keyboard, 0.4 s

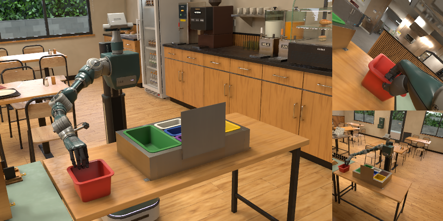R -375 661 1330, 24 92 -32, 56 -40 -73, 1, tips 15 37 124, 21 53 126, 4 53 124, -13 50 123, -28 50 109. Base. Camera 756, -1 31 95, 100 4 0

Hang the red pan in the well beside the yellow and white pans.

> d13 r50 w12 q3 x1 thumb -1 0 0 index 0 -3 -1 middle 1 0 1 ring 0 -1 -1
